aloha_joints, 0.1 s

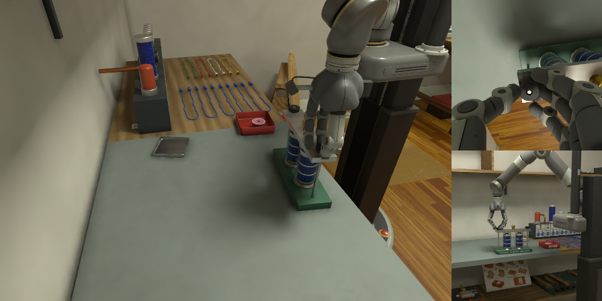R joints -66 36 -24 97 2 59 127, 440 426 190, 0 0 -100, -31 -95 0, 25, tips 0 -21 175, 30 15 176, 0 27 179, -30 15 176. Torso joints 871. Base. Camera 781 907 548, -19 -81 -56, -97 23 -1
[-1.151, 0.629, -0.411, 1.696, 0.032, 1.030, 2.222, 0.16, 0.000, -0.021, 0.175, 0.030, 0.015, 0.176, 0.000, 0.027, 0.179, -0.030, 0.015, 0.176, 0.871, 0.000, 0.000, 0.000]

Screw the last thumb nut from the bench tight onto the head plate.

[-1.219, 0.652, -0.508, 1.697, 0.105, 1.048, 2.540, 0.07, 0.000, -0.013, 0.173, 0.030, 0.016, 0.176, 0.000, 0.015, 0.176, -0.030, 0.017, 0.177, 0.871, 0.000, 0.000, 0.000]
